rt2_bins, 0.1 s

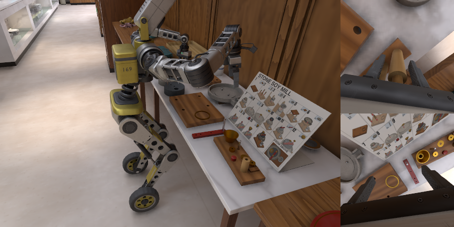R 383 -341 281, 16 -6 -98, -34 -94 0, 110. L 415 390 77, 0 0 -100, -51 86 0, 56. Base. Camera -180 -1158 697, 25 80 -54, 95 -30 1

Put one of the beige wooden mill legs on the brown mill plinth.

0 128 128 128 128 128 128 0 128 128 128 128 128 128 218 128 128 128
